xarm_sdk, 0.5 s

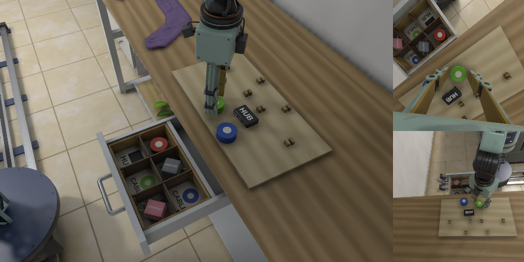R 820 -352 164, 0 1 -100, 71 70 1, 66. Base. Camera 495 -850 755, 30 55 -78, 88 -47 0
arm.set_servo_cartesian([819.6, -351.7, 164.3, 179.7, -0.1, 134.7])
arm.set_gripper_position(321)
base.move(0.0, 0.0, 0.0)

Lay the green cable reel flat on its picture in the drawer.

arm.set_servo_cartesian([819.7, -351.8, 160.2, 180.2, 0.0, 134.7])
arm.set_gripper_position(238)
base.move(0.1, -0.2, 0.0)
